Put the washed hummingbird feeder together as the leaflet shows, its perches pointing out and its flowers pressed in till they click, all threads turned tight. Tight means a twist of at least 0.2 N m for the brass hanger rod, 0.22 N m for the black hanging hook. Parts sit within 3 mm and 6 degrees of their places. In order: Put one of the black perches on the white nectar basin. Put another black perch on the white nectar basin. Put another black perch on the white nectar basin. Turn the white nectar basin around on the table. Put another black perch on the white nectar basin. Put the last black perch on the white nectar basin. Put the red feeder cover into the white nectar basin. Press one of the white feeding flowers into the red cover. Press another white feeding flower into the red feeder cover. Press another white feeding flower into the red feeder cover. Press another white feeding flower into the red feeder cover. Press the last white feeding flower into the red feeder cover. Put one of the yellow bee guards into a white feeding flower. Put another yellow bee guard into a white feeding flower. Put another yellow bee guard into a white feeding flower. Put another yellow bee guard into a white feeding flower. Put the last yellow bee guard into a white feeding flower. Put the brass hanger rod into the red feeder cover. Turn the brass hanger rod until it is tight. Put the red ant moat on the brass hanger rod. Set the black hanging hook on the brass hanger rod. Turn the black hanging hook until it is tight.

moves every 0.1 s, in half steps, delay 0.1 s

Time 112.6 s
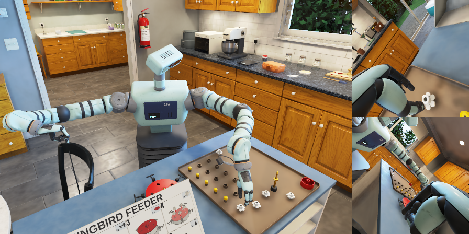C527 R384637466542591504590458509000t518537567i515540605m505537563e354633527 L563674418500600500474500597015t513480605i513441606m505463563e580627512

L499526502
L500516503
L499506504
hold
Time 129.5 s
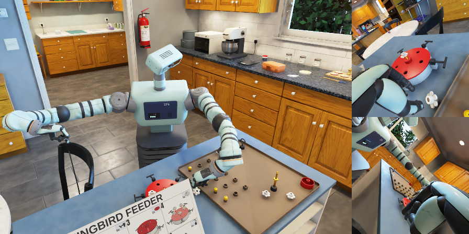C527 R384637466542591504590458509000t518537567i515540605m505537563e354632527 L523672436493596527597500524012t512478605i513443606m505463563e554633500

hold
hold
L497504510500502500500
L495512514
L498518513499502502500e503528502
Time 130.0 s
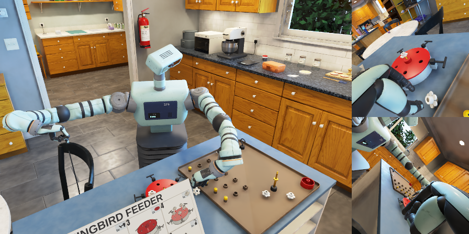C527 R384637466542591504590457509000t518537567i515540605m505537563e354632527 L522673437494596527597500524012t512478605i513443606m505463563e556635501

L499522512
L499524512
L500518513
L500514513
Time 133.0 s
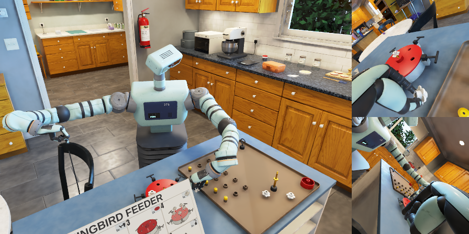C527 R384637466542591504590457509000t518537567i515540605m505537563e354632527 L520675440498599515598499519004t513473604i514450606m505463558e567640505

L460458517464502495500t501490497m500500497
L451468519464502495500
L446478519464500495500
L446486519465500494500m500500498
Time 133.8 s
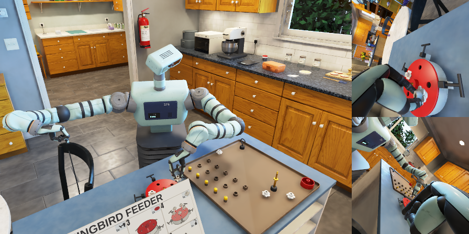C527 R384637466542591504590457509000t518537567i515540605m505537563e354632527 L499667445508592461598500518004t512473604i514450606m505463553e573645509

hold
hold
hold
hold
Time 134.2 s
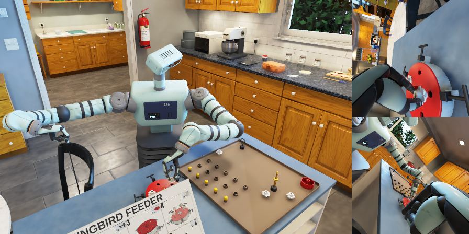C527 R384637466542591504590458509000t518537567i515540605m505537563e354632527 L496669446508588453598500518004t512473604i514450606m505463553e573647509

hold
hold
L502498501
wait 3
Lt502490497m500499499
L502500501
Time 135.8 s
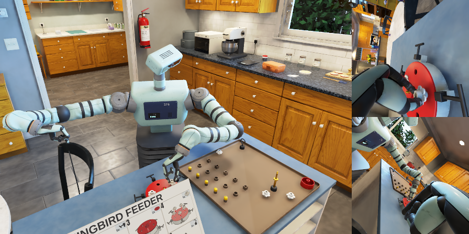C527 R384637466542591504590458509000t518537567i515540605m505537563e354632527 L495672445509588453598500518004t513473604i514450606m505462552e573649509

L500504503
L502506501
L503508502
L502508504
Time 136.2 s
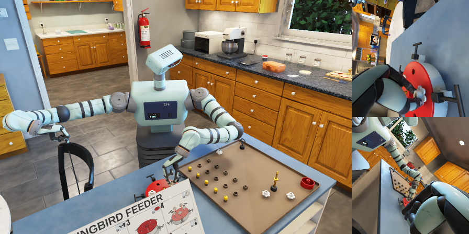C527 R384637466542591504590458509000t518537567i515540605m505537563e354632527 L495674445508588453598500518004t513473604i514450606m505462552e573650510

L502510504
L502514501503500500500
L502516501503500500500
hold
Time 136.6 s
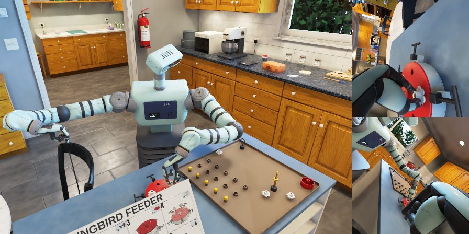C527 R384637467542591504590458509000t518537567i515540605m505537563e354633527 L495674445508588453598500518005t512473604i513450606m505462552e572650510

hold
hold
L503506500t501492498i501508497
L504500501t500497499i500503499
Lt500501500i500499500
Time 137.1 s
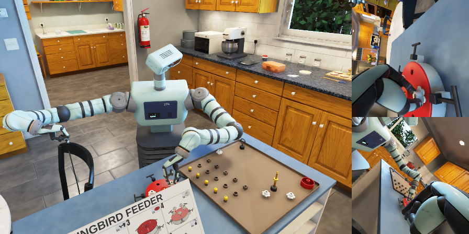C527 R384637466542591504590458509000t518537567i515540605m505537563e354633526 L495674445508588453598500518005t512474604i513450605m505462552e572650510

L502496501t500501500i500499500
L503484502t500502500i500498500
L507470500500496500500t500502500i500497500
L525464494503486500500t500505500i500493500m500500501
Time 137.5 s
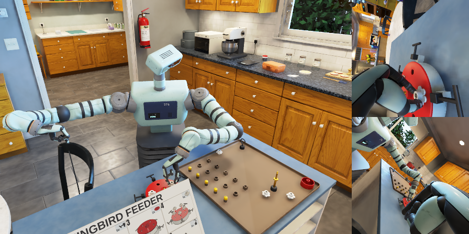C527 R384637466542591504590458509000t518537567i515540605m505537563e354633527 L496673445509588454598500518008t512476604i513448605m505462552e573648509

L544464485506476502500m500500502
L560472480508468503500t501503500m500501506
L570482477508464503500
L575488476508464503500m500500505
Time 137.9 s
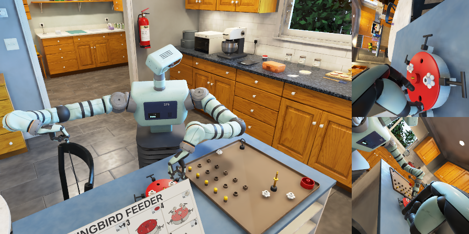C527 R384637466542591504590458509000t518537567i515540605m505537563e354632527 L506666441516590460593500537015t512480604i513441606m505463556e577643511

L577490477508466503500m500499503
L576492479508466503500m500500502
L576492482506464505500m500500502
L578494483505464506500
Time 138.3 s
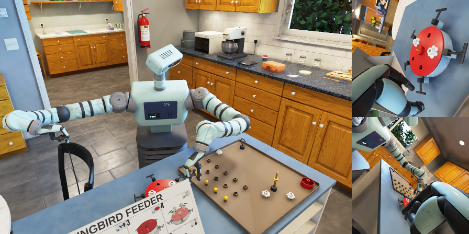C527 R384637466542591504590457509000t518537567i515540605m505537563e354632527 L523665436522593471580500561015t513480604i513441606m505463560e582640514

L578496483505466506500
L578498483506466505500m500500501
L578498486505464506500
L578496489505464506500
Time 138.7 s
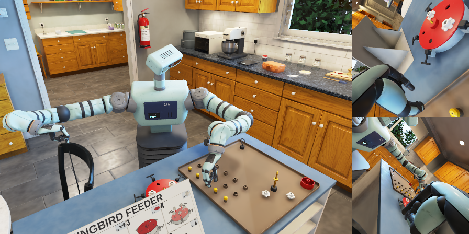C527 R384637466542591504590458509000t518537567i515540605m505537563e354632527 L540665432524595482561500580015t513480604i513441606m505463561e587638517

L579496491505464506500m500500501
L579496491502464507500
L579498491502466507500
L579498494502466507500
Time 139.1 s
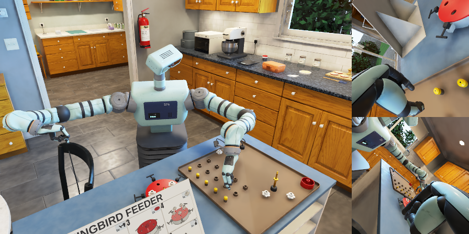C527 R384637466542591504590458509000t518537567i515540605m505537563e354632527 L557665430522597492536500593015t513480604i513441606m505463562e590636520

L580496497501464508500
L580496500501464508500
L580498500501466508500
L579498501500466507500
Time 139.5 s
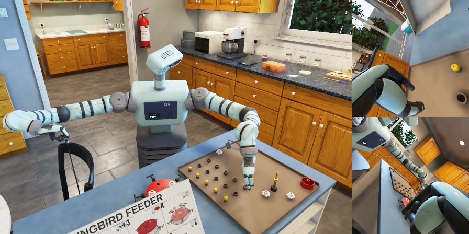C527 R384637466542591504590458509000t518537567i515540605m505537563e354632527 L575665429517599499510499599015t513480604i513441606m505463562e592635523

L579498504500464507500
L581500505500464507500
L580500507498466509500
L578502509497466508500
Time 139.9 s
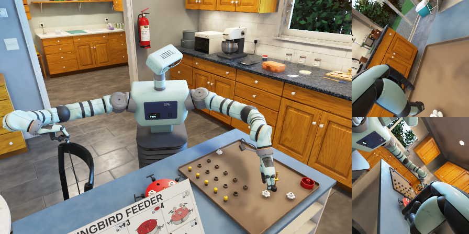C527 R384637466542591504590458509000t518537567i515540605m505537563e354632527 L592665430510599503483499599015t513480604i513441606m505463562e594634525

L580504510497464508500
L579508511497464508500
L574514511495466506500e498498499
L564526511496468505500
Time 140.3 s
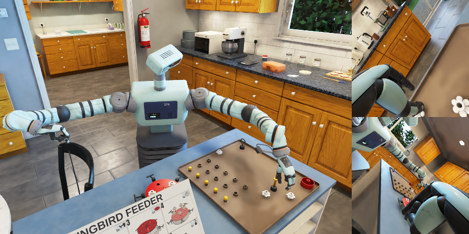C527 R384637466542591504590458509000t518537567i515540605m505537563e354632527 L610668432502600502457499591015t513480604i513441606m505463562e595634526

L550530513496470505500
L527520507498482503500
L508506503
hold
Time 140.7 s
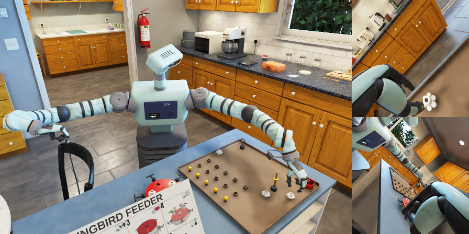C527 R385637466542591504590458509000t518537567i515540605m505537563e354632527 L619673433499600500443499582015t513480604i513441606m505463562e595635526

hold
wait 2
L498496503
hold
L498498503
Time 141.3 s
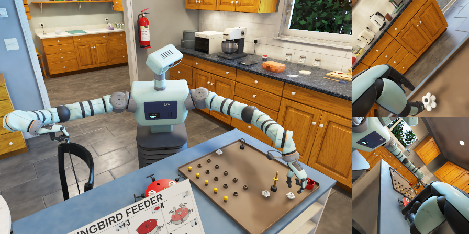C527 R384637466542591504590458509000t518537567i515540605m505537563e354632527 L618673433499600500443499582015t513480604i513441606m505463562e595635526

hold
hold
hold
L499512504498500499500
L499528504
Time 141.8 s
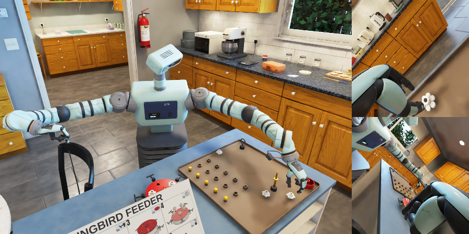C527 R384637466542591504590458509000t518537567i515540605m505537563e354632527 L618674433499600500443500582015t513480604i513441606m505463562e595636526

L499530504
L499524504
L499510502
hold
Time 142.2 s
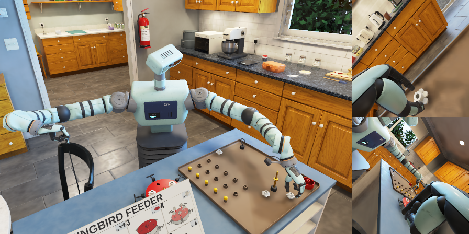C527 R385637466542591504590458509000t518537567i515540605m505537563e354632527 L618680433500600500443500582015t513480604i513441606m505463562e596638527

hold
hold
Lt500495500i500506500
hold
L499498504t500495500i500506500
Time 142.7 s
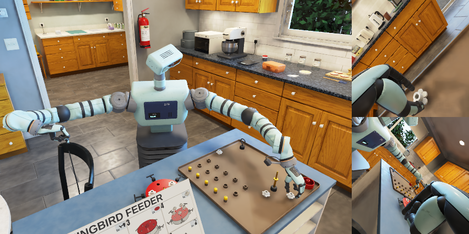C527 R384637466542591504590458509000t518537567i515540605m505537563e354632527 L618680433500600500443500582010t513477604i513445606m505463562e595638527

Lt500496500i500507500
Lt500496500i500506500
Lt500496500i500505500
Lt500496499i501505498
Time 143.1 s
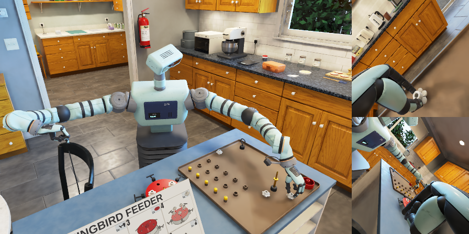C527 R384637466542591504590458509000t518537567i515540605m505537563e354632527 L618680433500600500443500582006t513474605i513449606m505463562e596638527

Lt501492497i502509496m500500498
Lt501489496i502512495m500500497
Li502510496
L500496503t501488497i501510497m500500497
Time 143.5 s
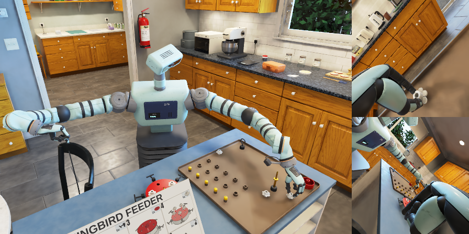C527 R384637466542591504590458509000t518537567i515540605m505537563e354632527 L618680433500600500443500582004t513474604i513451605m505463560e596638527

Lt501492498i501507498
Lt500495499i500504499m500500497
hold
Lm500500498
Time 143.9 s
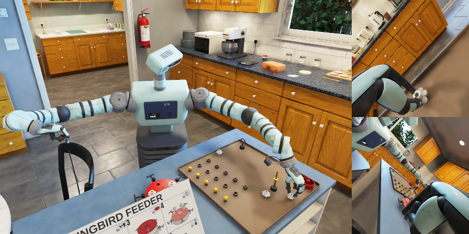C527 R384637466542591504590458509000t518537567i515540605m505537563e354632527 L618680433500600500443500582005t513474604i513450606m505463557e596638527

L499486502
L496468502500502500500
L480450497500506500500
L453438490500510500500
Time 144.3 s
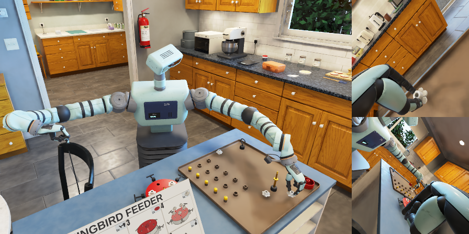C527 R385637466542591504590458509000t518537567i515540605m505537563e354632527 L616674432500600500444500583005t512474604i513450606m505463556e595636526

L429442485500512500500
L412454482500512500500
L402468482500512500500
L398478484500512500500t501494498i501506498
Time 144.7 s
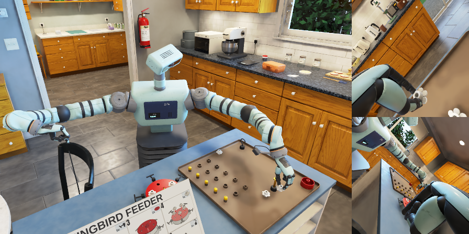C527 R384637466542591504590458509000t518537567i515540605m505537563e354632527 L598664428500600500452500588005t512474604i513450606m505463556e592633522

L396484485500512500500t501493498i501507498e473494473
L397486488500512500500t501492498i501508498m500500499e470494473
L397492491500512500500t501491497i501509497m500500498e467500471
L398494494499512502500t502490497i502510496
